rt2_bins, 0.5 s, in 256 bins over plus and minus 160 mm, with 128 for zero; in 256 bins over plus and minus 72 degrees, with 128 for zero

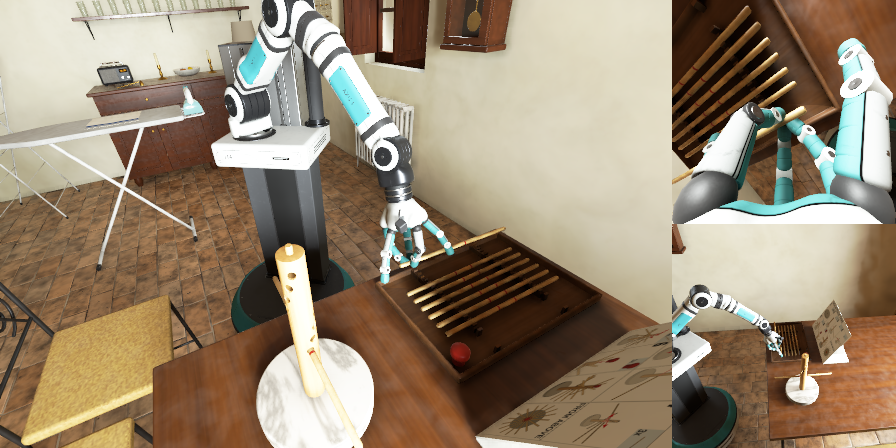R 431 547 92, 26 23 -94, -72 -61 -34, 5, tips 0 -11 146, 90 -29 145, 6 9 146, -6 9 146, -90 -30 145. Base. Camera 1034 552 589, -80 -24 -55, -24 97 -7

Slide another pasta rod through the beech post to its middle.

0 129 79 139 129 128 113 237 128 128 128 128 128 128 128 128 128 127 128 127 129 129 129 128 128 128
